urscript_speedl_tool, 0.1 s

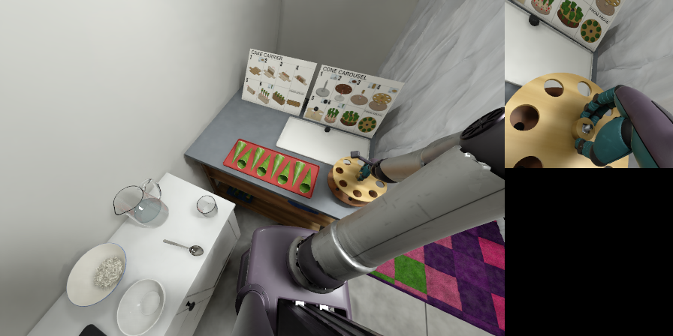R 474 634 357, 0 100 1, 64 -1 77, 25, tips 16 26 124, 25 67 125, 6 65 125, -10 43 56, -22 42 51. Base. Head 8 58. Camera 760, 0 85 53, 100 0 0

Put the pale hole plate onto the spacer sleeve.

speedl(in_tool([0.000, 0.000, 0.000, 0.00, 0.00, 0.00]), a=5)
rq_move(182)
set_thumb([-0.001, -0.012, 0.000])
set_index([0.000, 0.031, 0.000])
set_middle([0.000, 0.031, 0.000])
set_ring([0.000, 0.000, 0.000])
set_little([0.000, 0.000, 0.000])
set_base([0.000, 0.000, 0.00])
set_head([0.00, 0.00])
